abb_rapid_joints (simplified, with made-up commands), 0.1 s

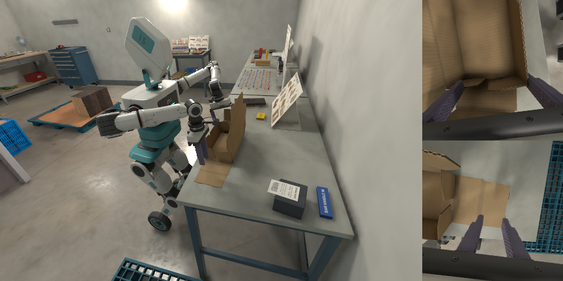R joints 129 50 -119 101 -69 84 43, 468 -269 123, 9 1 -100, 3 -100 -1, 40. L joints 114 48 -106 122 -90 72 -15, 446 149 70, 31 -12 -94, -95 -2 -31, 127. Torso joints 279. Base. Camera 783 -888 699, -33 76 -57, 93 36 -6
T_ROB_R: MoveAbsJ [129.1,50.0,-119.0,100.9,-68.9,84.3,42.8], v10, fine, tool0;
T_ROB_R: g_MoveTo 40.3;
T_ROB_L: MoveAbsJ [114.4,47.5,-106.0,121.9,-90.1,71.6,-15.4], v10, fine, tool0;
T_ROB_L: g_MoveTo 127.4;
Set_torso [279.2];
Set_base [0.0,0.0,0.0];

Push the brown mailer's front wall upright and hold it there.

T_ROB_R: MoveAbsJ [128.1,50.9,-120.1,94.0,-67.0,89.7,35.2], v300, fine, tool0;
T_ROB_L: MoveAbsJ [112.1,46.2,-106.9,117.8,-85.8,72.2,-19.1], v200, fine, tool0;
T_ROB_L: g_MoveTo 126.6;
Set_torso [276.9];
